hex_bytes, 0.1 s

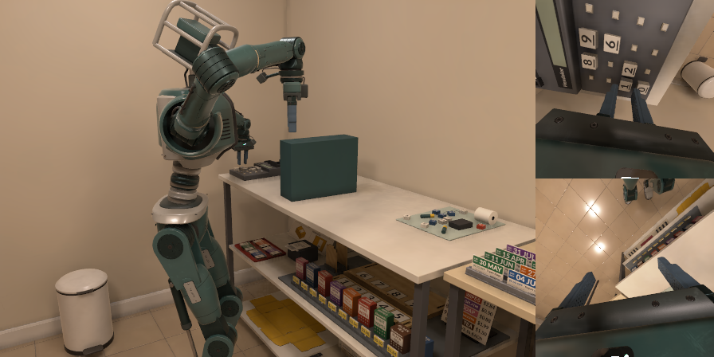R 65 165 1271, 0 100 0, 2 0 100, 110. L -145 492 2322, -7 99 14, -89 0 -46, 25. Base. Camera 562, 0 24 97, 100 2 0

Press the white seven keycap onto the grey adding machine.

80080080080080080000088C7BE6EF80380B89FB8E800800800
